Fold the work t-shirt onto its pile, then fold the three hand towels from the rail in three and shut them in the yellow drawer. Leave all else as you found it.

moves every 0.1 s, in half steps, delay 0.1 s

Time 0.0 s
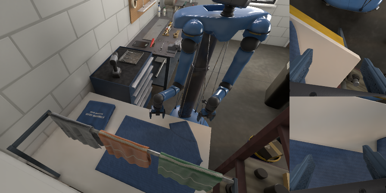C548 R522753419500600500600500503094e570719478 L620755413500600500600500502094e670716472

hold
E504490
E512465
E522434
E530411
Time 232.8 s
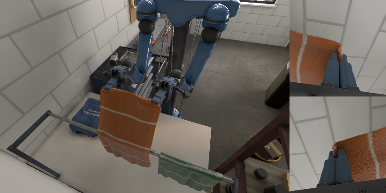C548 R460606354472486405495599487004e489677458 L509606335450486414505401513006e569675427

R503440510505500497500 L504440509506498499500
R504440512504502498500 L504440509
R504440512504502498500 L504440512502498499500
R505440511502500499500 L505440511
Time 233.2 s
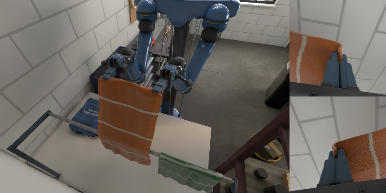C548 R461593356471490405497600491004e487669449 L509593337451491413503400509006e563667421

R505440511 L505440511
R504440512498500501500 L504440512496500502500
R504440512496500502500 L504438513
R504440513496500502500 L505440515496500502500
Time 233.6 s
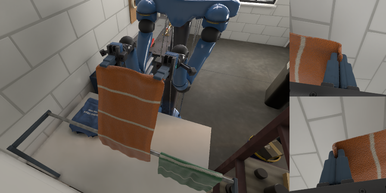C548 R462579358471490405496600491004e485658440 L510579340452490413504401509006e557657415

R505440515496500502500 L505440515495500503500
R507440519495500503500 L508440516493500504500
R509442522492500502500 L511442521492500502500
R512446528492500502500 L512446530492500502500
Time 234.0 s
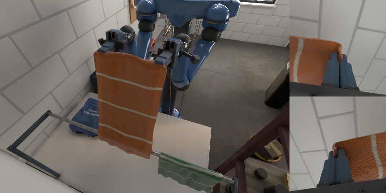C548 R463567361472487405495599488004e484652436 L512567343452486413505401513006e555651412

R513452536495500503500 L513450536493500504500
R515460544495500503500 L517460543495500503500
R518470549494500501500 L519470551495500503500
R518480549496500500500 L518480549
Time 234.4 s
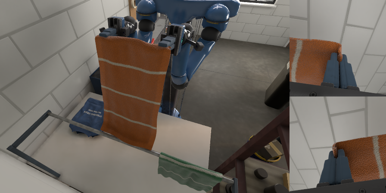C548 R465557369472481406493598483004e484647433 L514557350453481414507402518006e551646411

R518486545496500502500 L518486545496500502500
R513490536 L515490535496500502500
R511494526498500501500 L511494526
R504496513 L506496513
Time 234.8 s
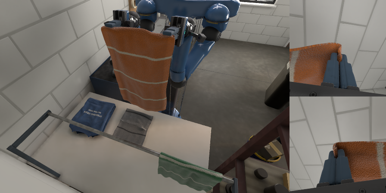C548 R469554378472479406493598480004e485646432 L518553360453478415508402520006e549646413

R500498504 L502498504
L500500500
hold
hold
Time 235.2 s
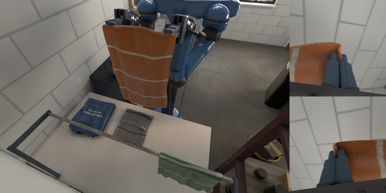C548 R470553380472478406492598480004e485646432 L519553362453478415508402520006e548646414

hold
hold
hold
hold
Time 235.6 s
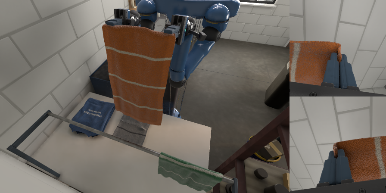C548 R470553380472478406492598480004e485646432 L519553362453478415508402520006e548646414

hold
hold
hold
hold
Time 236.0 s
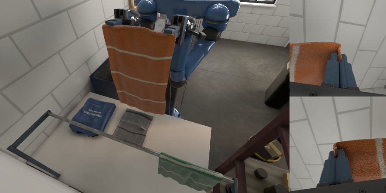C548 R470553380472478406492598480004e485646432 L519553362453478415508402520006e548646414

hold
hold
hold
hold
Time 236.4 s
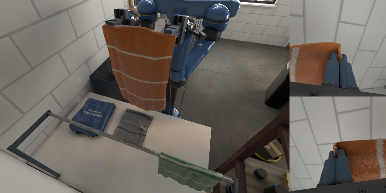C548 R470553380472478406492598480004e485646432 L519553362453478415508402520006e548646414

hold
hold
hold
hold
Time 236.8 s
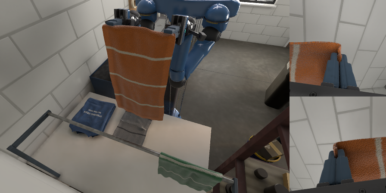C548 R470553380472478406492598480004e485646432 L519553362453478415508402520006e548646414

hold
hold
hold
hold
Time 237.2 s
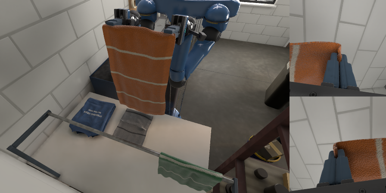C548 R470553380472478406492598480004e485646432 L519553362453478415508402520006e548646414

hold
hold
hold
hold
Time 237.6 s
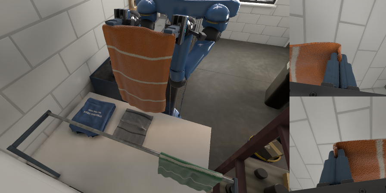C548 R470553380472478406492598480004e485646432 L519553362453478415508402520006e548646414

hold
hold
hold
hold
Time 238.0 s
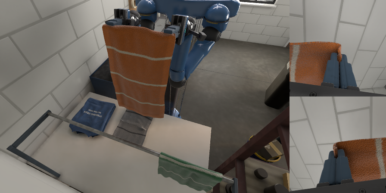C548 R470553380472478406492598480004e485646432 L519553362453478415508402520006e548646414

hold
hold
hold
hold
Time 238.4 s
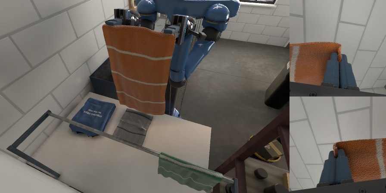C548 R470553380472478406492598480004e485646432 L519553362453478415508402520006e548646414

hold
hold
hold
hold
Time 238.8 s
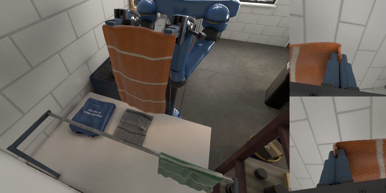C548 R470553380472478406492598480004e485646432 L519553362453478415508402520006e548646414

hold
hold
hold
hold
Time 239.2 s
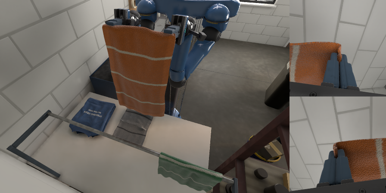C548 R470553380472478406492598480004e485646432 L519553362453478415508402520006e548646414

hold
hold
hold
hold
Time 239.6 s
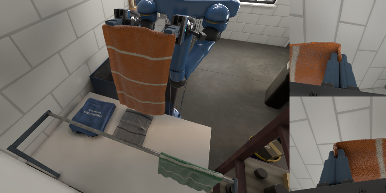C548 R470553380472478406492598480004e485646432 L519553362453478415508402520006e548646414

hold
hold
hold
hold
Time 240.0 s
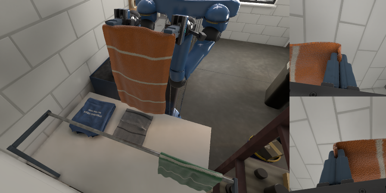C548 R470553380472478406492598480004e485646432 L519553362453478415508402520006e548646414

hold
hold
hold
hold
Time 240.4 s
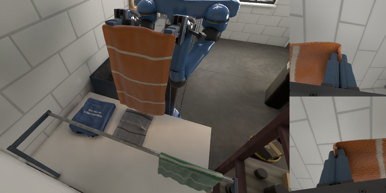C548 R470553380472478406492598480004e485646432 L519553362453478415508402520006e548646414

hold
hold
R504510498 L504510498
R508524494502500499500 L508524494502500499500
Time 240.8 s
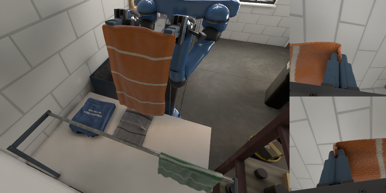C548 R470553380472478406492598480004e486646432 L519553362453478415508402520006e549647414

R513538489505498497500 L513536489505498497500
R513546487508498498500 L515546486505498497500
R514552484508498498500 L514554484508498498500
R516558483508498498500 L516558483508498498500
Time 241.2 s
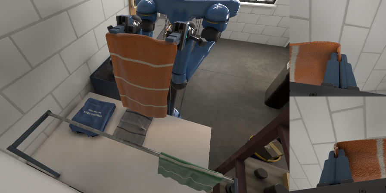C548 R472561378473482405494598483004e488651435 L521561359453481414506402518006e552651414

R516560483507498496500 L516560483507498496500
R516560483507498496500 L515560481507498496500
R516560483510498497500 L518560482510498497500
R515562481510498497500 L518560482510498497500
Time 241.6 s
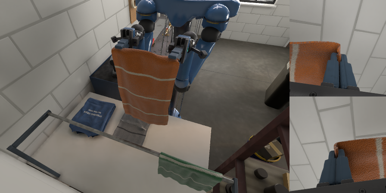C548 R476576373474489404496599489004e493662442 L525576355454489412504401511006e561662417

R515562481509498496500 L516560483507496496500
R516562483509496496500 L515560481507496496500
R514560484510496497500 L515560481509498496500
R514560484510498497500 L518562482509498496500
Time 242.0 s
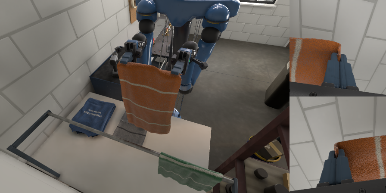C548 R479590369476496403499600496004e496670449 L528589351456495410501400504005e567670421

R515562481510498497500 L518562482510498497500
R515560481508498498500 L518560482508498498500
R516560483507498496500 L518560482507496496500
R516560483509498496500 L516560483509496496500
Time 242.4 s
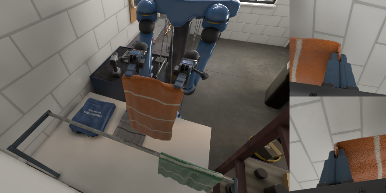C548 R482601365478502402500600502004e498674454 L531601347457501410499400499005e573675425

R514560484510498497500 L516560483509498496500
R513562482510498497500 L515560481509498496500
R515562481509498496500 L515560481510498497500
R516560483509498496500 L518560482510498497500
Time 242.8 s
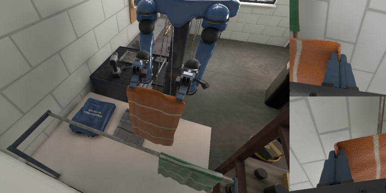C548 R486615361480508402503600508004e500679460 L535615343459508409496400492005e578680430

R516560483508498498500 L518560482507498496500
R514560484508498498500 L518560482507496496500
R513554485510498497500 L516556483507496496500
R512548488507498496500 L513548487507498496500
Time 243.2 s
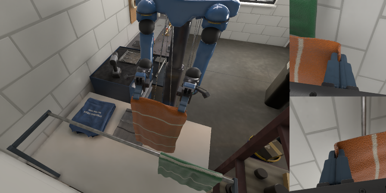C548 R490630357482516403505599515004e502682465 L539630338461516409494401485005e584684435

R510540488505498497500 L510540488505498497500
R507528492505498497500 L509528491504498498500
R503514496 L504516496504500498500
R500504500
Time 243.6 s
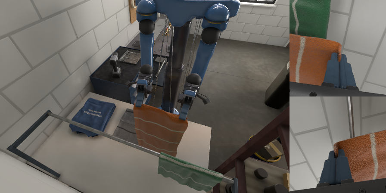C548 R492638354484520403506598519004e502683467 L541638336462520409493402482005e586686437

L501498502
hold
hold
R500508504503500501500 L500510504503500501500
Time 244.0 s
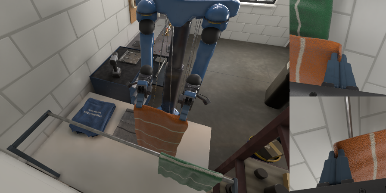C548 R492638354484520403506598519004e502683467 L541638336462520410492402481005e586686437

R501520506504500500500 L501522506504498500500
R501532506506500499500 L501532506505498497500
R501540506508500498500 L501540506505500497500
R502548508507500496500 L504548507508500498500
